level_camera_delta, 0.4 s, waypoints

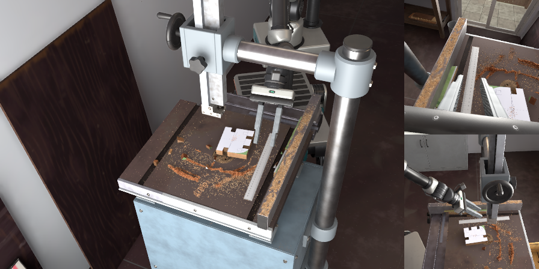R 126 961 1006, -22 72 -66, -94 1 33, 40. Camera 2035, -5 67 74, 100 7 0

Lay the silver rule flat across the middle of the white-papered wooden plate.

R490558471499504502500
